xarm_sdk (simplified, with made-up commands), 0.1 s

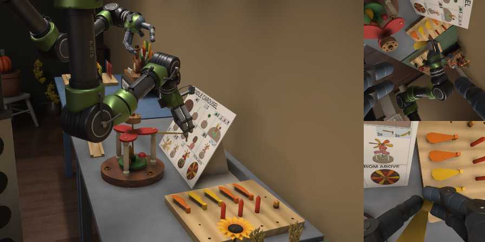R 487 -216 220, 17 -43 -89, -46 -83 31, 2, tips 0 -10 145, 12 6 144, -12 12 147. L 623 129 449, -31 -72 -62, 49 -68 55, 70, tips 0 44 145, 12 -43 146, -12 -43 146. Base. Camera -518 -1026 685, 73 60 -32, 65 -76 3
right.set_servo_cartesian([486.8, -215.5, 219.7, 160.4, -19.9, -22.4])
right.set_gripper_position(14)
right.move_thumb(0.0, -10.0, 144.8)
right.move_index(11.5, 5.9, 144.3)
right.move_middle(-11.5, 12.2, 146.6)
left.set_servo_cartesian([622.6, 129.0, 449.3, 138.4, 34.5, 9.3])
left.set_gripper_position(471)
left.move_thumb(0.0, 44.1, 145.1)
left.move_index(11.5, -43.0, 146.1)
left.move_middle(-11.5, -42.8, 146.2)
base.move(0.0, 0.0, 0.0)

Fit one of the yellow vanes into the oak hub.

right.set_servo_cartesian([477.7, -161.7, 241.4, 160.6, -19.0, -11.4])
right.set_gripper_position(0)
right.move_thumb(0.0, -5.8, 143.4)
right.move_index(11.5, 6.1, 144.5)
right.move_middle(-11.5, 4.5, 143.7)
left.set_servo_cartesian([622.6, 128.8, 449.4, 138.4, 34.5, 9.3])
left.set_gripper_position(473)
left.move_thumb(0.0, 44.6, 145.1)
left.move_index(11.5, -43.1, 146.0)
left.move_middle(-11.5, -42.5, 146.2)
base.move(0.0, 0.1, 0.0)
